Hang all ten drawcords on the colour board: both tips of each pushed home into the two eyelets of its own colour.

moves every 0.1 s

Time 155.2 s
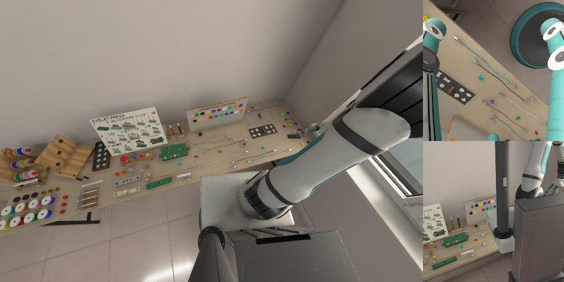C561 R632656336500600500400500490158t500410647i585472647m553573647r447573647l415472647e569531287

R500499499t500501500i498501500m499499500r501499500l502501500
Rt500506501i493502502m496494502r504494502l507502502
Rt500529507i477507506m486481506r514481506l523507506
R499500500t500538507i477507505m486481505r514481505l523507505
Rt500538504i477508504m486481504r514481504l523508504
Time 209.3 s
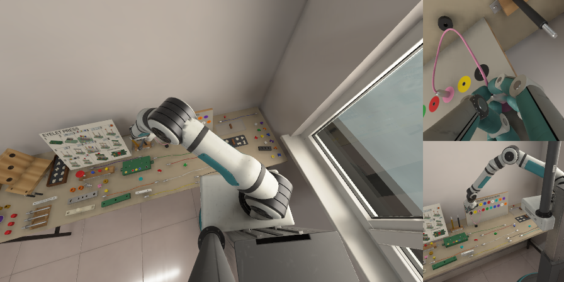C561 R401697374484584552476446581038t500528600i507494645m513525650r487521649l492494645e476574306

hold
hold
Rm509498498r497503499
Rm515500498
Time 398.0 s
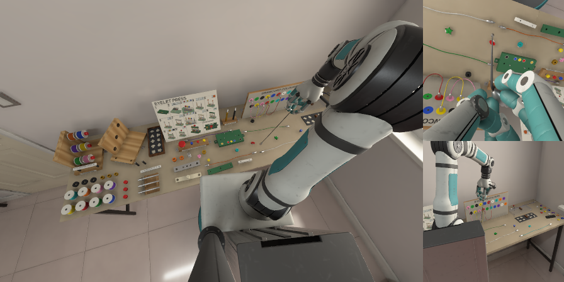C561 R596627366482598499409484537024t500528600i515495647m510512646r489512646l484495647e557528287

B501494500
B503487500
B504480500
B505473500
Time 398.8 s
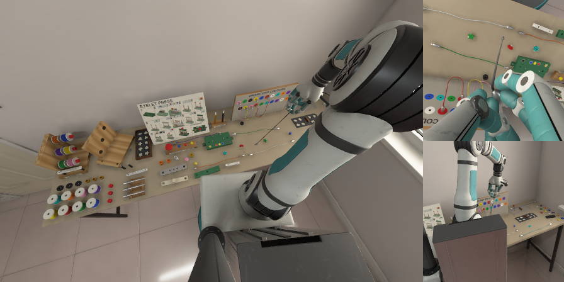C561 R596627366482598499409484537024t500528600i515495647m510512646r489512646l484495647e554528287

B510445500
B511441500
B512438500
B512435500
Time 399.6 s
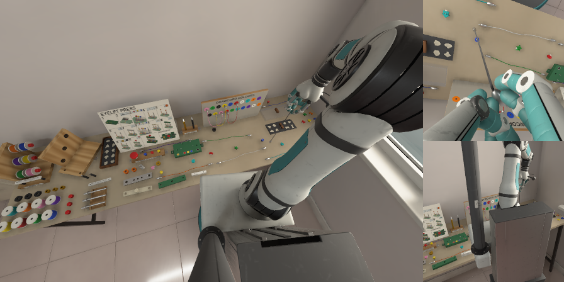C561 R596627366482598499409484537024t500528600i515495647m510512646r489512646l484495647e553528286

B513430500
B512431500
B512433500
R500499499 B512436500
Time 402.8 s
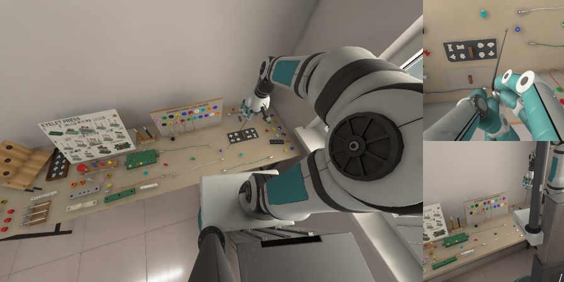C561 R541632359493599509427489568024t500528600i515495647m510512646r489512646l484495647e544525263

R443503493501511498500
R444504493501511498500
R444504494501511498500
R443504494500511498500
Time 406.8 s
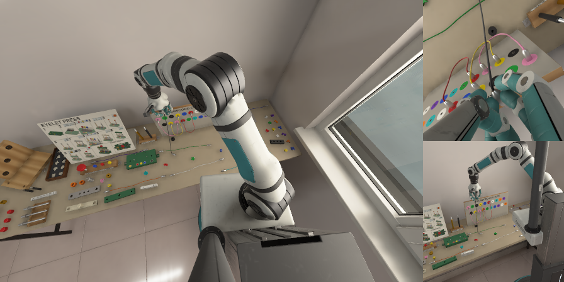C561 R432653379497599510472489596024t500528600i515495647m510512646r489512646l484495647e502547308

R499500509498500499500
R497502517496500499500
R496507520495500499500
R496509518496500499500
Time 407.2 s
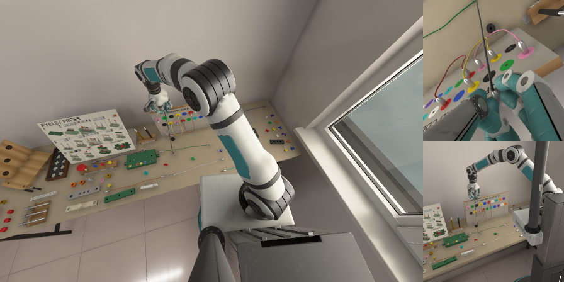C561 R430655386499600504472495596024t500528600i515495647m510512646r489512646l484495647e499554314

R498509510
R500508503
R501504500
R502501499500500500500
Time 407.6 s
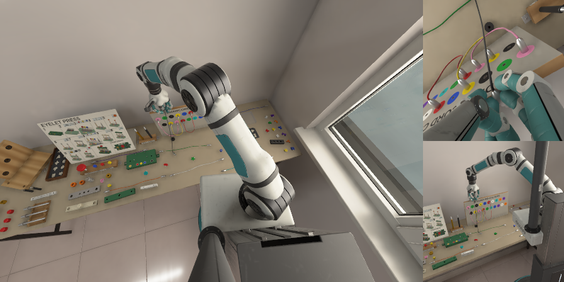C561 R430658388499600504472496596024t500528600i515495647m510512646r489512646l484495647e497558317

R502499499
hold
hold
hold
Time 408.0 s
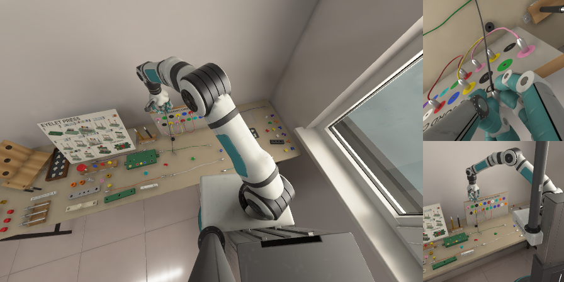C561 R430658388499600503472497596024t500528600i515495647m510512646r489512646l484495647e497558317

hold
hold
hold
hold
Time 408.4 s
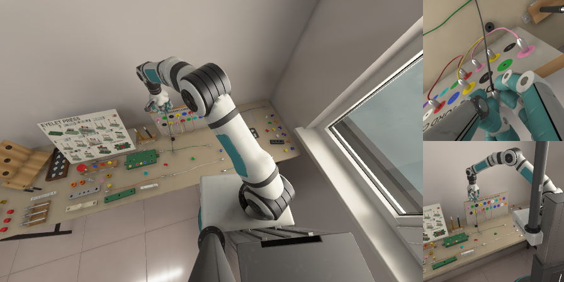C561 R430658388499600503472497596024t500528600i515495647m510512646r489512646l484495647e497558317

Rm506508500r494508500
hold
Rm506508499r494508499
Rm506508500r494508500
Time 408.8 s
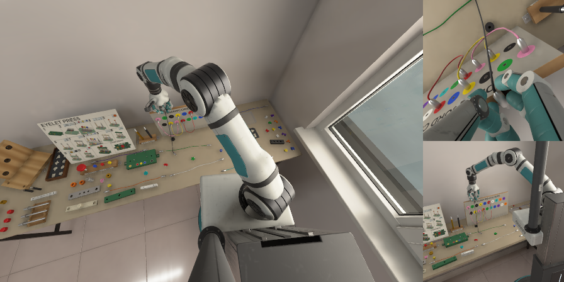C561 R430658388499600503472497596036t500528600i515495647m516520645r484520645l484495647e497558317

Rm502503501r498504501
Rm500501501r501501501
Rm498499501
hold
Rr501499500
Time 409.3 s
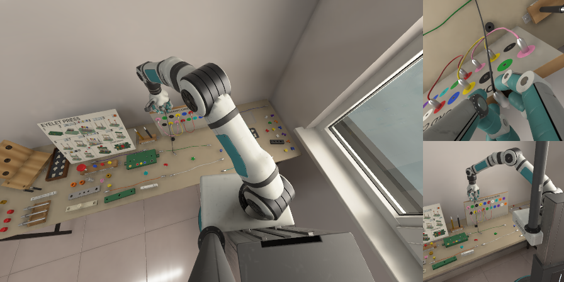C561 R430658388499600503472497596039t500528600i515495647m516522646r484522646l484495647e497558317

hold
hold
hold
hold
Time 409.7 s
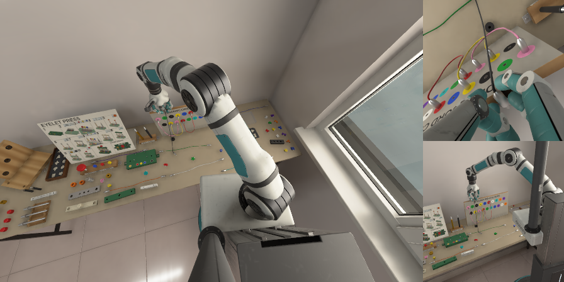C561 R430658388499600503472497596038t500528600i515495647m516522646r484521646l484495647e497558317

R502499498503500501500
R502500498506501502500
R502500497508501503500
R501501497510501503500
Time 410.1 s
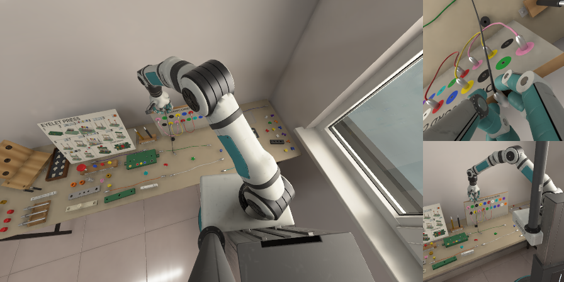C561 R430659388496599513474487596038t500528600i515495647m516522646r484521646l484495647e498555314

R501500497510501502500
R501501497510501502500
R502501498509501502500
R502500498507501502500
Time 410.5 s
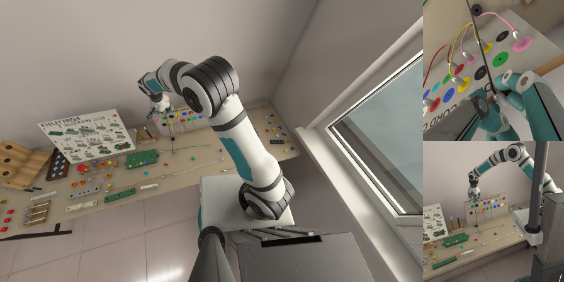C561 R430659388494596526476473593038t500528600i515495647m516522646r484521646l484495647e500550310

R501500499504501501500
R501499499
hold
hold
Ri485505493m496495500r504495500l515505493
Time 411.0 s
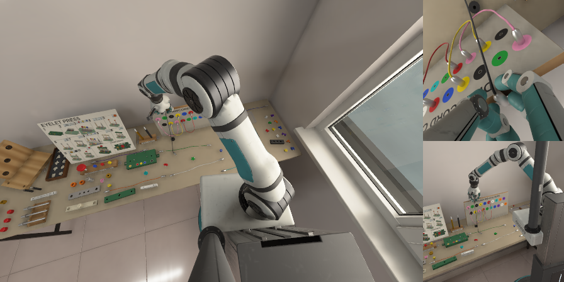C561 R430660388493596529477471593038t500528600i515495647m516522646r484521646l484495647e500549309

hold
Ri485505493l515505493
Ri488504493l512504493
Ri485504491m497497500r502498500l515503491
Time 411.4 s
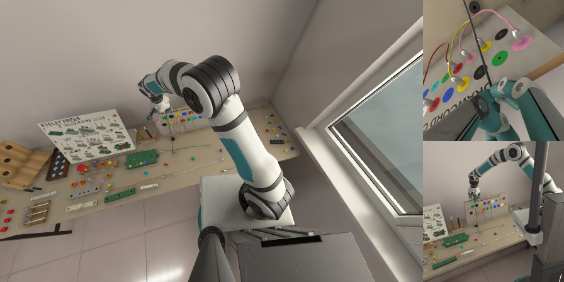C561 R430660388493596529477471593032t500528600i506499643m513518647r487517647l494500643e500549309

Rm496496500r503498500
R501499499m495495499r504497499l514502491
Rm495495498
Rm494495497r505497498
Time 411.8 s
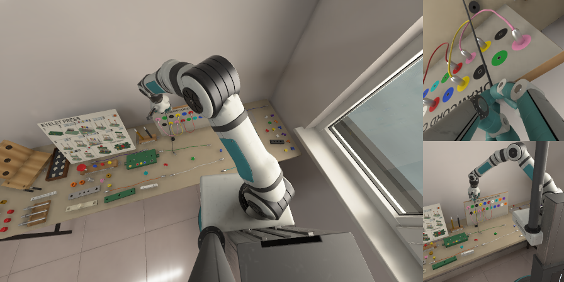C561 R430659388493596529477470593030t500528600i505500643m512516648r487516647l494500643e500549309

Rm494495495r505497497
hold
hold
hold
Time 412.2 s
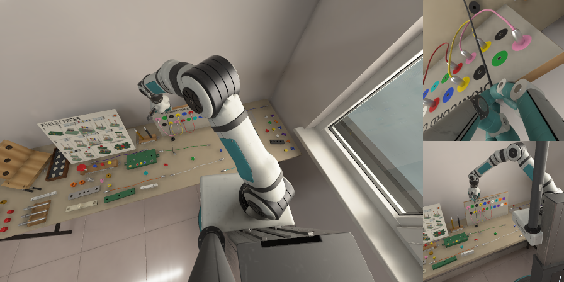C561 R430660388493596529477471593029t500528600i505500643m512515646r488516647l494500643e500549309

hold
R502493495501500501500
R504488488503499501500
R508489475506498502500
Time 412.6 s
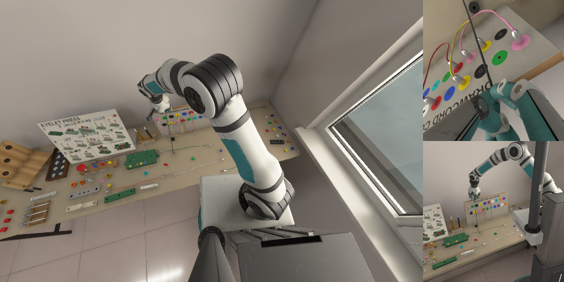C561 R431657385492595530476469592027t500528600i505500643m511514645r488515646l494501643e502547306

R511496464508498502500
R509504459509498500500
R505512462509498498500
R496525474507499494500
